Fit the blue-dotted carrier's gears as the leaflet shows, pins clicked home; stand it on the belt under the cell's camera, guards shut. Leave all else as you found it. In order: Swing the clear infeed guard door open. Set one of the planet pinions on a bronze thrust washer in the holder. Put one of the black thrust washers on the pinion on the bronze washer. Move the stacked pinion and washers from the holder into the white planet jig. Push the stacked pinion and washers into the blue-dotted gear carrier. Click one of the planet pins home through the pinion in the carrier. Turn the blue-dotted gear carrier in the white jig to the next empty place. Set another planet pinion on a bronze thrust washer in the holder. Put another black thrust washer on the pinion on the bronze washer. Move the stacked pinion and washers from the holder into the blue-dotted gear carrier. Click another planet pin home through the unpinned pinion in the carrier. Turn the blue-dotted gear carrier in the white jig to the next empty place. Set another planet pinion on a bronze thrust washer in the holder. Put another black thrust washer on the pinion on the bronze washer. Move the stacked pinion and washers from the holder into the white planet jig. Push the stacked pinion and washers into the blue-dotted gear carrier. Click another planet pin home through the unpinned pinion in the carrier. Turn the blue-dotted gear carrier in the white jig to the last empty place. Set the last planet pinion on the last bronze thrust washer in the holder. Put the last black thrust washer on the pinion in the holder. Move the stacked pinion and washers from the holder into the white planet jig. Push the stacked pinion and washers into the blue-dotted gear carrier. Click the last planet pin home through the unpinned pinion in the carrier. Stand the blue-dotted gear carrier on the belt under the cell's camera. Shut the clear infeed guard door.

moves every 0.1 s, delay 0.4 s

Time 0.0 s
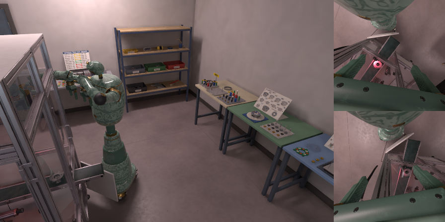C529 R279701674500600500571500430110e226663721 L325699639500600500571500430110e372663588

hold
B498501500
B493505501
B487509501
R504499501 B480513501
B475517502
B470521503
B465523503
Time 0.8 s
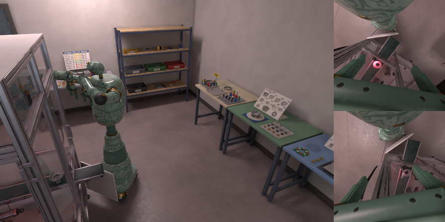C529 R281701675500600500571500430110e227663721 L326699640500600500571500430110e374663589

B462525502
B461527503
B461527503
B462526503
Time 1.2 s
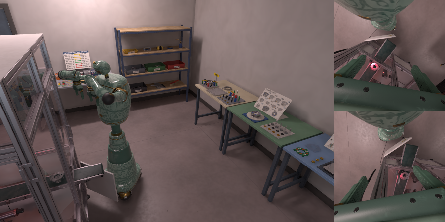C529 R296701677500600500571500430110e240663723 L341699642500600500572500430110e387663591

B464524503
B467522503
B472519502
B476516501
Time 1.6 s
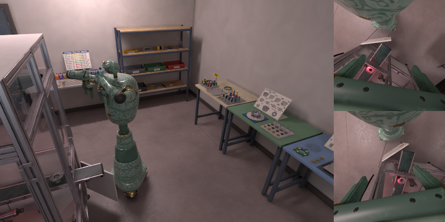C529 R316701680500600500572500431110e259663725 L362699646500600500572500431110e408663595

B483512501
B490507501
hold
hold
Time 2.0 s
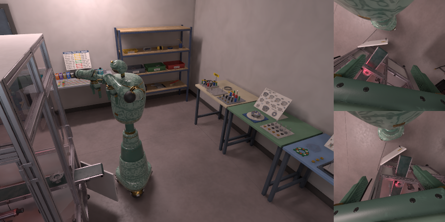C529 R333701683499600500573500431110e276663728 L379699649500600500573500431110e425663599

hold
hold
hold
L492508501505494502500
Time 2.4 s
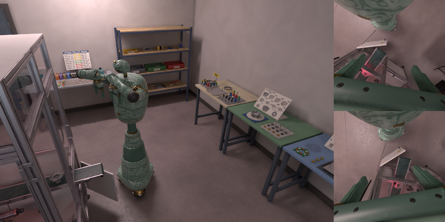C529 R337701684499600500573500431110e282663729 L383699650500600500573500431110e431663600

L480516501509488504500
L475519500511486504500
L476518500511486504500
L478518501511486505500
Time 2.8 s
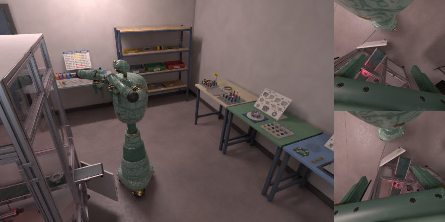C529 R337701684500600500573500431110e282663729 L383700650499600501573501432110e431663600

L478518501511486505500
L477518500510486505500
L475518500510486505500
L475518500511486505500
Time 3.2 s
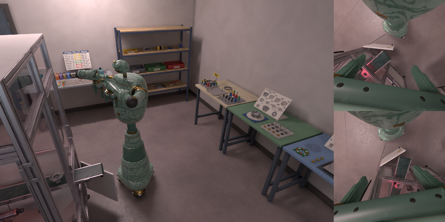C529 R336701684500600500573500431110e282663729 L372708650492598516585515450110e429673597

L476517500511486505500
L477516500511486505500
L477517500511486505500
L476518500511485505500
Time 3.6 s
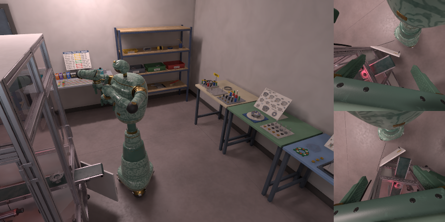C529 R336701684500600500573500431110e282663729 L362716650481594528592527472110e429685596

L476517499510486505500
L475517499510486505500
L477515499510487504500
L486509499507491503500
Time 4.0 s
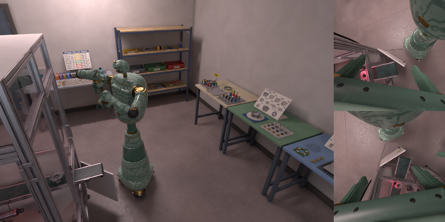C529 R336701684500600500573500431110e282663729 L352724650468587538593536497110e430696596

hold
hold
hold
hold
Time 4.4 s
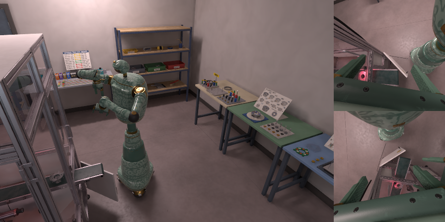C529 R336701684500600500573500431110e282663729 L342731649455579543589540521110e430707597

L500500501
hold
L498500505502502501500
L494499512506503502500e495506502
L489498519511504504500e493508503
L484496524516505506500e493509503
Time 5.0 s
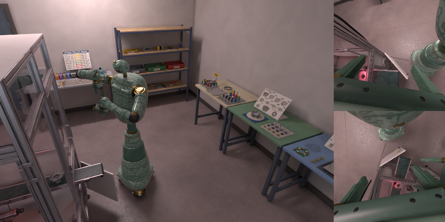C529 R336701684500600500573500431110e282663729 L341731649454578542589541522110e430708598

L479494527521505508500e490512505
L474491528525502510500e489516507
L468488524527498511500e487519509
L462488517529493511500e487521510
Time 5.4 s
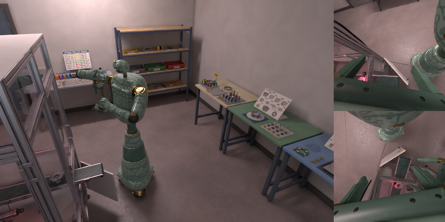C529 R336701684500600500573500431110e282663729 L339731652453574549588541522110e428710599

L456490507530486510500e487522512
L452497494529480507500e488523514
L450508483526475504500e488523515
L451523474522471500500e488523516
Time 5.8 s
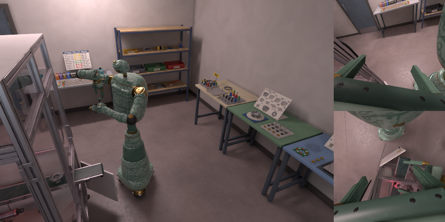C529 R336701684500600500573500431110e282663729 L327728665447544573583544534110e423716601

L456537468518469495500e489523517
L464549465513470490500
L474557466509472487500e492518516
L484560471506474485500e493516515
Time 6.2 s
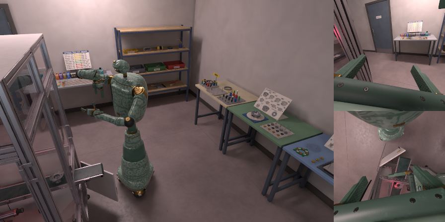C529 R336701684500600500573500431110e282663729 L307726663426507566565531570110e417725607

L492558477503478484500e494513513
L498550483501483486500
L502539488501488489500
L503525493500493492500
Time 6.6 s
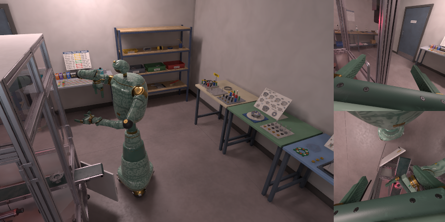C529 R336701684500600500573500431110e282663729 L291745649405506531532508595110e413734614

L502511497500497496500
L500503499
hold
hold
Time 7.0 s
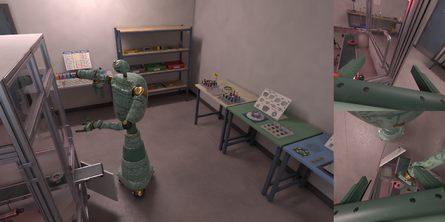C529 R336701684500600500573500431110e282663729 L289767641403524507507500600110e411739619

hold
hold
hold
L501499500
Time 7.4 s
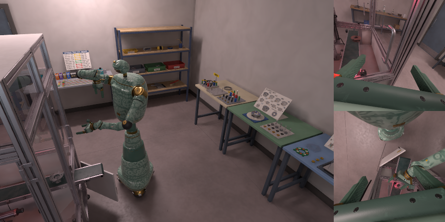C529 R336701684500600500573500431110e282663729 L289770641404527504504500600110e410739619

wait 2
R498500499499500501500 L499500501500499500481
R484500493495501505500 L489502501
R470500486490501510500 L479505501500500500479
R462501483488501513500 L473507502
R461501482487501513500 L473508502500500500481
R462500481487501513500 L474507501
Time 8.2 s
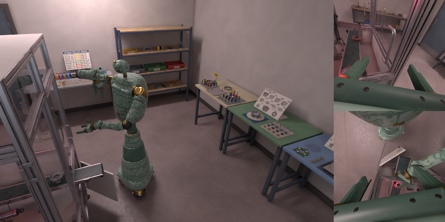C529 R335701683498600499573500431110e282663729 L289770640404527504504500600091e410739619

R463499482487502513500 L475506501500499500487
R463499482487502514500 L476506501
R463499483487501514500 L478506501
R462498482487501514500e495508511 L482505501
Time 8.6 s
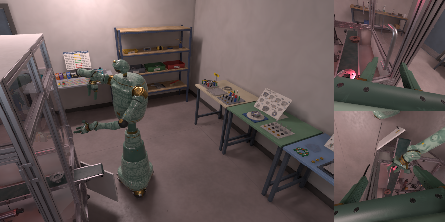C529 R319702676481596482571501430110e280660736 L277773641404527504504500600053e400739625

R462498482487501513500 L487504501
R463498482487501513500 L489503500
R465498484488502513500 L490503501
R479498490492501508500 L494502502
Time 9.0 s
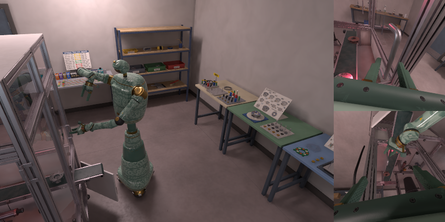C529 R303701668463586465569501428110e278661743 L267776641404527503503500600040e390739634

R493499497
R500499500499500501500
hold
R502501502501500500500 L501499500499500500460
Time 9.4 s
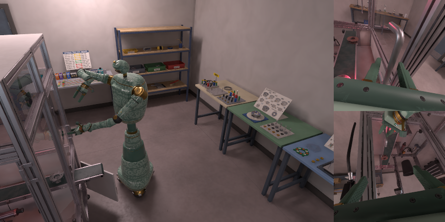C529 R288701660448571452568500426110e276665747 L262777641404527503504500600040e384738641

R504509517504499495500 L500499500
R507517533508499491500
R508520542511499489500
R509521544512499488500
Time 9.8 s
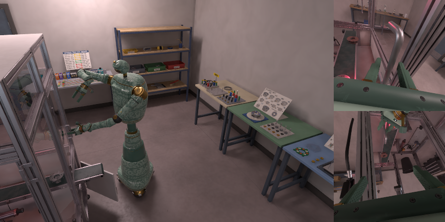C529 R288701660447570451568500427110e276666747 L262777641404527503503500600040e383738642

R510521543511499488500
R510521543511499488500 L501500501
R509521544512499488500 L505499502
R509520544512499488500 L510499504500501500500
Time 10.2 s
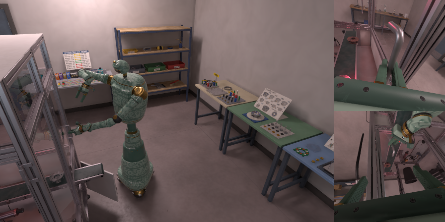C529 R290708674457581460569501428110e274668755 L262777641404527503503500600012e383738642

R511520543512499488500 L513499505
R512519544512499488500 L518499506500501500500
R512519544512499488500 L527499508500501500500
R511517541511499489500 L536499509500502500500
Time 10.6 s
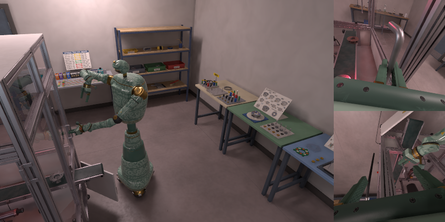C529 R293717692473593474570500429110e274673769 L263777641404528503504500600012e384738641

R507511525507499493500 L543499509500503500500e541511476
R503504509 L548499507500503500500e545511479
R502500502 L550499504500502501500e546508480
L551498501500502501500e547505481
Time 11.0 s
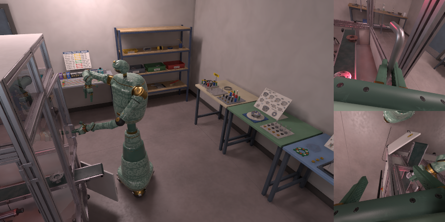C529 R297725711490599489572500430110e276679782 L272777644404528505505500600012e392740634

L551498498500503500500e547502483
L551498496500503500500e548498485
L550498492500502500500
L549498489500502500500
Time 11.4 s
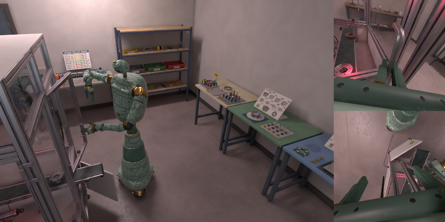C529 R298727715494600493572500431110e278681787 L293777647404528509510500600012e411744624

L549498486500503500500
L549498483500503500500
L548498480501502500500
L546497477501502500500
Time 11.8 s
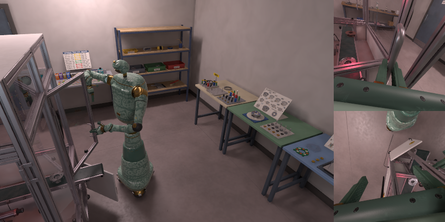C529 R298727715494600494572500431110e278680787 L316777645405528513514500599012e432744617

L545497474500502500500
L543498472501502500500
L541498469501502500500
L539498467500502499500e529481503
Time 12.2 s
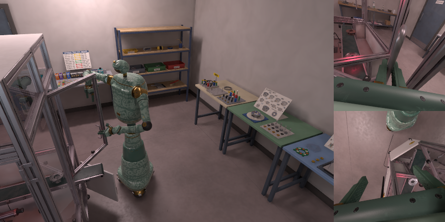C529 R298727715494600494572500431110e278681787 L337777638406528518519500598012e454739615

L538498464500502499500e523478499
L535498462501502499500e517479497
L533498460501501499500e512481496
L530498458501502499500
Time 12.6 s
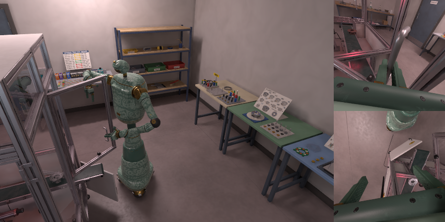C529 R298727715494600494572500431110e278681787 L356777626406527523524501597012e472734619

L528498457500502499500
L526499455500501499500
L522499454501501499500
L519499456501502499500
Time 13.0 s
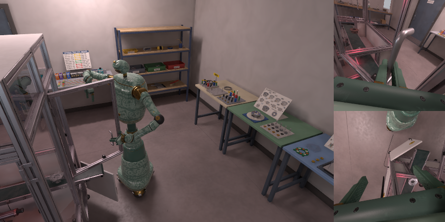C529 R298727715494600494572500431110e278681787 L372777610407527526527501596012e480726619

L514499463
L509499473501500499500
L504499485
hold
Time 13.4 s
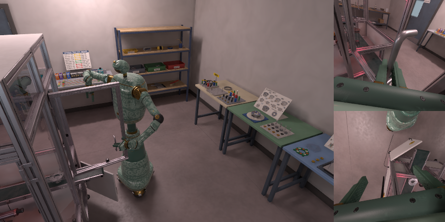C529 R298727715494600494572500431110e278681787 L383776592409527531532501595012e479723617

hold
hold
L499499499500499499528
hold
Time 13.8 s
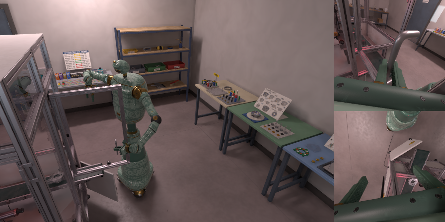C529 R298727715494600494572500431110e278681787 L387776582409527532533501594012e474725614

hold
hold
L504499499
L518494494
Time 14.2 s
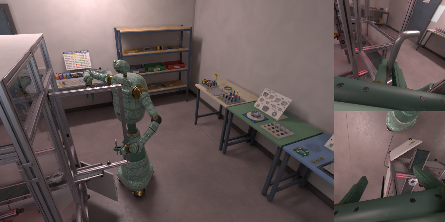C529 R298727715494600494572500431110e278681787 L386776582409528531533501595029e474724614

L533490489
L540487491
L540485497500500498500
L541482508499499494500
